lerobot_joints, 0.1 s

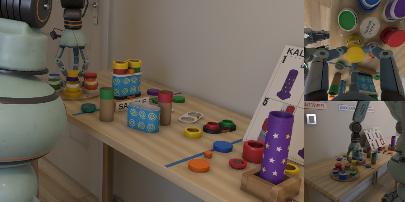R joints -37 22 133 -17 18 67, 257 212 96, 1 0 -100, 97 -25 1, 44, tips 0 -28 145, 27 16 146, -27 16 146. Torso joints 261. Base. Camera -523 -990 451, 66 68 -30, 73 -68 6
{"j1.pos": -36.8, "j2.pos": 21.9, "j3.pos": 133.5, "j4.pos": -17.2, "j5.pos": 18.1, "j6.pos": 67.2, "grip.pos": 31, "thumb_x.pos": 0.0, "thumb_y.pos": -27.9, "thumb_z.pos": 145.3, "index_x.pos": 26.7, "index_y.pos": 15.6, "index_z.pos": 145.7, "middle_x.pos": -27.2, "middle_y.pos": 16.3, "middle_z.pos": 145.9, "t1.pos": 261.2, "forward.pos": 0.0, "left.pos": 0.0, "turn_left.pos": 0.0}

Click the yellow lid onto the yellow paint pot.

{"j1.pos": -36.8, "j2.pos": 23.0, "j3.pos": 133.8, "j4.pos": -17.9, "j5.pos": 16.7, "j6.pos": 68.0, "grip.pos": 21, "thumb_x.pos": 0.0, "thumb_y.pos": 3.2, "thumb_z.pos": 129.1, "index_x.pos": -12.2, "index_y.pos": -6.7, "index_z.pos": 119.7, "middle_x.pos": 11.8, "middle_y.pos": -6.6, "middle_z.pos": 118.9, "t1.pos": 261.2, "forward.pos": 0.0, "left.pos": 0.0, "turn_left.pos": 0.0}
